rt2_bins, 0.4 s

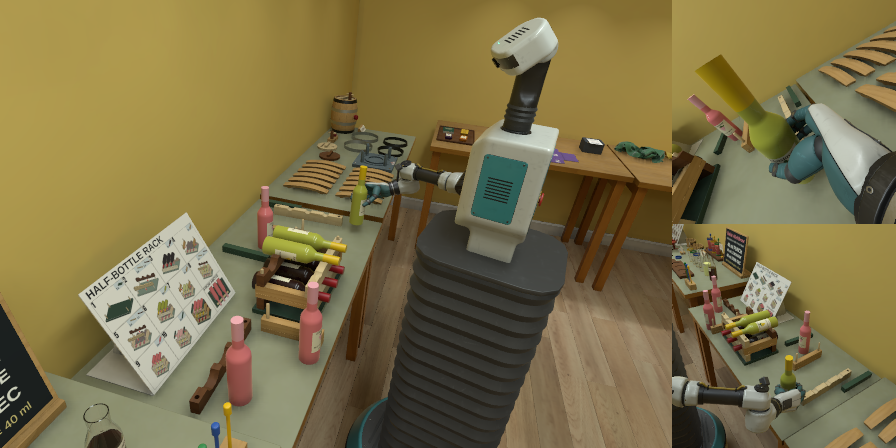R 529 -403 135, 29 86 -43, 95 -32 0, 51, tips 14 13 124, 21 78 125, 3 80 126, -13 79 121, -28 75 109. Base. Camera -90 1071 902, 38 -79 -48, -88 -47 7

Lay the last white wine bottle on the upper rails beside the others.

0 128 128 133 128 128 128 160 129 128 127 128 127 127 128 128 128 128 128 128 128 128 128 128 128 128
